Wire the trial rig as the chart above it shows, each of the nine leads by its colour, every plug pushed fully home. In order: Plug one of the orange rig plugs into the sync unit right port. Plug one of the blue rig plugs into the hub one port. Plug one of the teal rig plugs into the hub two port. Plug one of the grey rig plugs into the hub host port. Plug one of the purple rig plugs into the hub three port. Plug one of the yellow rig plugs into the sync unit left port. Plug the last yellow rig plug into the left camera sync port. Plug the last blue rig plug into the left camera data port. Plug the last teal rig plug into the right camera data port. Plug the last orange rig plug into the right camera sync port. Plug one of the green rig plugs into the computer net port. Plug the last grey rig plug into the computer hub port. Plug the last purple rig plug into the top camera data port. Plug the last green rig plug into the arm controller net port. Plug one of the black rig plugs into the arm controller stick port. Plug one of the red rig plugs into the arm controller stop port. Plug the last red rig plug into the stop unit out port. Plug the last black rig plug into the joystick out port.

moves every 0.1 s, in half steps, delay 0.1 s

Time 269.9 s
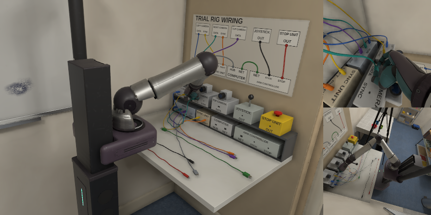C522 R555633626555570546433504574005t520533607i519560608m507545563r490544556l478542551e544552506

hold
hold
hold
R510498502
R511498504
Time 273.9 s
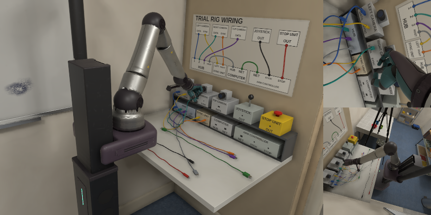C522 R556628601550586501529482594013t517527607i517567608m506544574r490540566l479539560e490518530

R517506465507548518500
R517506465507548518500
R517506467507546516500
R517506467507546516500
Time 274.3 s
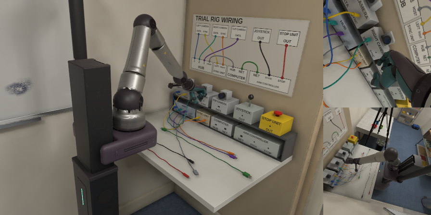C522 R559630595540591492554483582013t517527607i517567608m506544574r490540566l479539560e480520537

R517506467507546516500
R519504465507548516500
R519502467507548516500
R519500467507548516500e407614578
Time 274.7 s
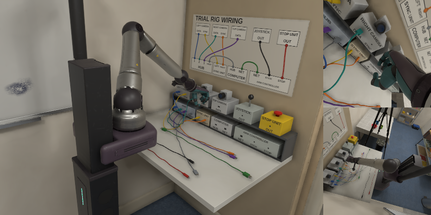C522 R561631590529595487575486565013t517527607i517567608m506544574r490540566l479539560e466529547

R519502467507548516500
R517504465507548516500
R517504465507548516500
R518506461507548514500
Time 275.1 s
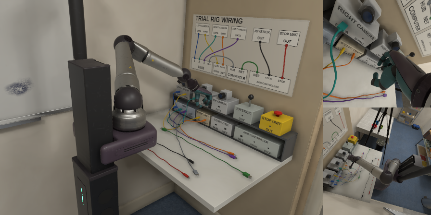C522 R564632585516598485590492543013t517527607i517567608m506544574r490540566l479539560e454545558

R520506461507548514500
R520508459508548510500
R518508461509548508500
R516508460510550502500e497564524
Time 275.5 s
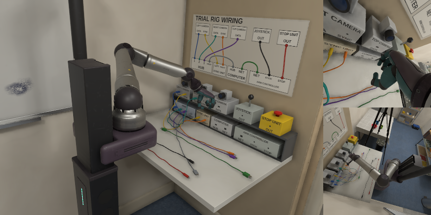C522 R566633579506599487598497517013t517527607i517567608m506544574r490540566l479539560e453555563

R516508460509550498500e493570523
R516508460510550492500e490574520
R514508462511548488500e491570517
R514508462511548486500e489572514
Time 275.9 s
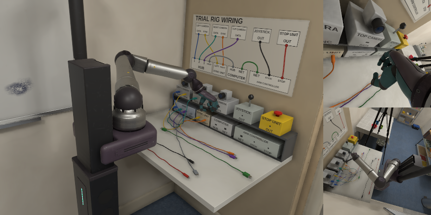C522 R569635573504599491599495490013t517527607i517567608m506544574r490540566l479539560e453565567

R512508462509546485500e491572513
R512508462509546485500e496572511
R513508464509546483500
R514508462509548483500
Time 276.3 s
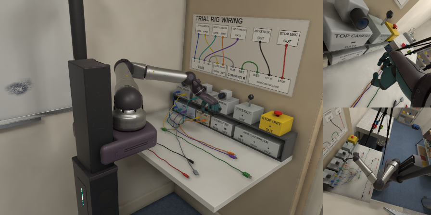C522 R571636568510599494593489464013t517527607i517567608m506544574r490540566l479539560e451576569

R513508464509548483500
R514508462509548483500
R511508463509548485500
R512508462509548485500
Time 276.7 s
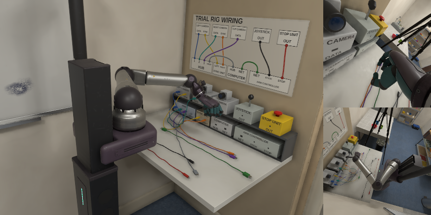C522 R573638563518598496579483441013t517527607i517567608m506544574r490540566l479539560e452586570

R513508464509548485500e522554502
R513508464509548483500
R513508464509548483500
R513510464509546483500
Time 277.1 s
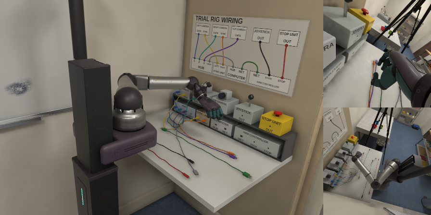C522 R575639557525597495559481422013t517527607i517567608m506544574r490540566l479539560e455594570

R514508462509546485500
R513508464509546485500
R513508464509548485500
R513510464509548483500e543530498
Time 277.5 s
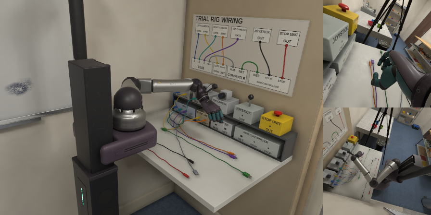C522 R578641552532595492535481408013t517527607i517567608m506544574r490540566l479539560e460600571

R513510464509548483500e543526498
R513510464509548483500e545526497
R513508464511548486500
R513508466511548486500
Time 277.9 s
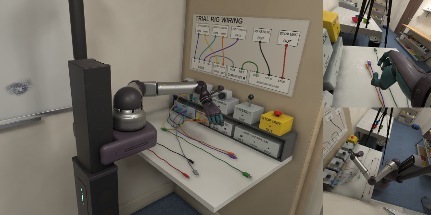C522 R580642546538592488508484402013t517527607i517567608m506544574r490540566l479539560e467604570

R513508466511548486500
R513508466509546483500
R513510464509546483500
R513514464509546483500
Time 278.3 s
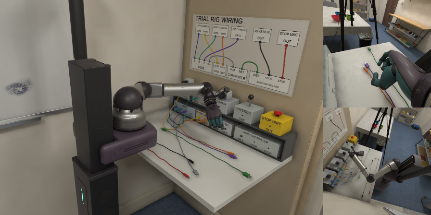C522 R582644541542589483481490402013t517527607i517567608m506544574r490540566l479539560e475605570

R515524466509548485500e555510490
R512550468509544485500e553522488
R512574472509540487500e548536483
R508586479506528491500
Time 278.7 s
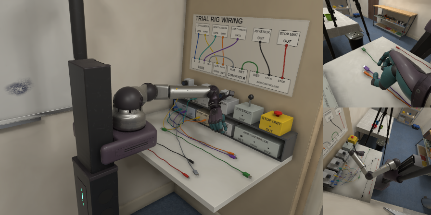C522 R585648536544587476457497410013t517527607i517567608m506544574r490540566l479539560e483606569

R505584485
R502572492
R499556496
R498536498
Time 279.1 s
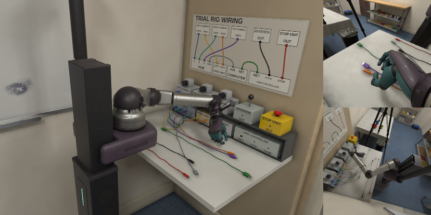C522 R585661534544586473448500414013t517527607i517567608m506544574r490540566l479539560e487612566

hold
hold
hold
hold
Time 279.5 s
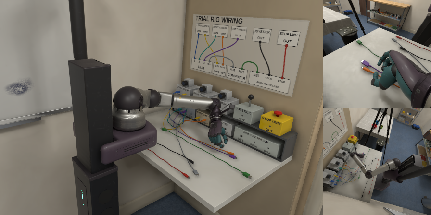C522 R585665534544586473448500414013t517527607i517567608m506544574r490540566l479539560e487614566

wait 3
R512506490502502500500t500502499i500498499
R524516482502504500500t500505498i501495498m500500498r500500498l500501498
R536526474500506500500t500502499i500498499m500500501r499500500l500501500e548516483
R538532473500506500500t500504499i500496499m500500499r500500499l500501498
R531532478t500499501i500501501m500500501r500500501l500500501
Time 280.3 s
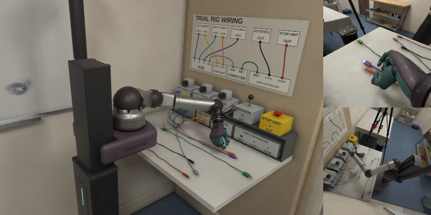C522 R588667532544586473447500415008t517530605i518564607m506543573r490540565l479539559e491614565

R522532484m500500501
R512528492
R505522495
R501518496
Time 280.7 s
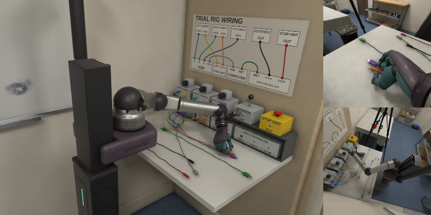C522 R592672529543586472445500416009t517530606i518565608m506543574r490540566l479539560e496617562

R498512498
R500512498
R500510498
Ri499502502
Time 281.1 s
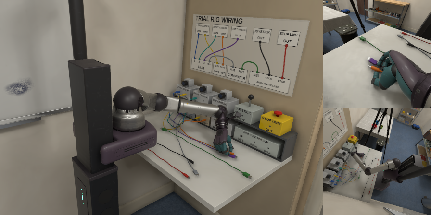C522 R592673529543586472445500416009t517529606i518564606m506543574r490540566l479539560e497617562

hold
hold
Rt500505500i500497502
hold
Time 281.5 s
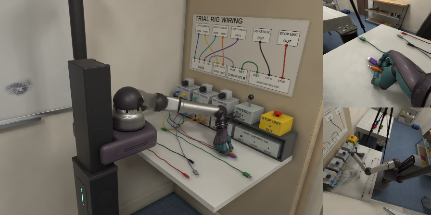C522 R592674529543586471445500416009t517529606i518564606m506543574r490540566l479539560e497617562

hold
Rt500502500i500497502
Rt500501500i500497502
Rt500497500i500497501
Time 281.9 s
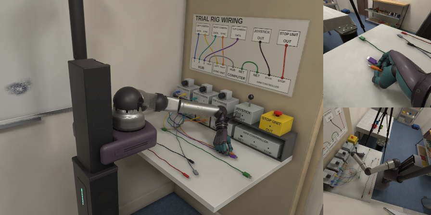C522 R592674529543586471445500416002t517534606i519559607m506543574r490540566l479539560e497618562

Rt500499499i500500501
Rt500502498i500498499m500500499r500500499l500500499
Rt501506497i501496498m500500497r500500497l500500497
R501502496t501506498l501500497
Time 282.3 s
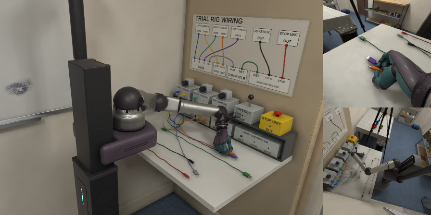C522 R593674529543586472445500416002t517534605i519558607m506543574r490540565l479539559e497618562

Ri501495498m500500497r500500497
Rm500500497r500500497l501501498
R501502496t500505498m500500497l500500498
Rm500500497r500500497l500500498
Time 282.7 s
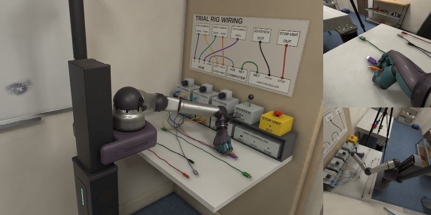C522 R593674529543586472445500416000t518535605i519557606m506543570r490540562l479540556e497618562

Rm500500497r500500497l500500498
hold
Rt501505498m500500497r500501498l500501498
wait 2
Rm500501498r499501498l500501498
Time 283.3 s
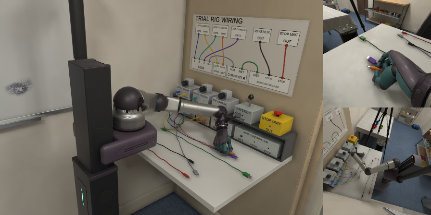C522 R593674529543586472445500416000t518535605i519557607m506543565r490541558l479541552e497618562

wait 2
R498492500t501511495i501490495m500500501r500501501l500500501
R496480501t502519490i503483490
R493462507t503522486i504480486r500501500
R490444510t503521487i504480487m500501499r500501499l500500499e487480512
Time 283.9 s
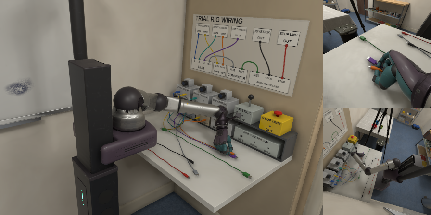C522 R593673529543586472445500416000t517536605i518557607m506544564r490542557l478541552e497617562

R485424515t503517490i504483489m500501498e485470515
R482404517t502516491i503484490r500501499e480460519
R477386522e473448521
R475380526500498500500e473446521
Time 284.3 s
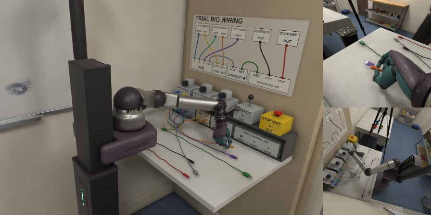C522 R591663532543586472445500416000t517537606i518557608m506545563r490543556l478541551e494613564

R480408520t502512493i503487492r500500499
Rt502510494i502489493
Rt502513493i503487492
Rt501510495i502489494
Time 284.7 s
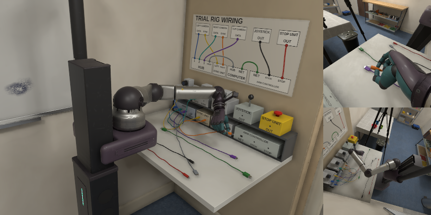C522 R587648535543586473446500416000t517536606i518557608m506545562r490543555l478541551e490606567

hold
R498498498
hold
Re499480504
